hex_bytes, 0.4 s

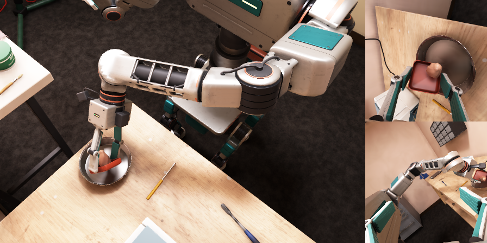R -161 561 736, 62 7 -78, -74 40 -55, 144. L -179 788 309, -17 78 -61, 54 59 61, 69. Camera 1744, 4 87 49, 100 -5 0

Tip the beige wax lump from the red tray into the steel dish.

8008008008008008000028198017F59166A3944973
